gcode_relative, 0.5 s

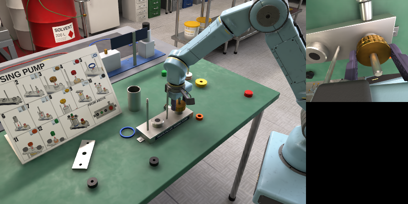R 552 61 69, 0 0 -100, -31 -95 0, 54. Base. Camera 241 816 693, 38 -71 -59, -88 -48 0

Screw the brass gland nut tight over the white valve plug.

G91 G1 X11.9 Y-7.6 Z-0.2 A-0.1 B0.3 C-31.3 S44.8
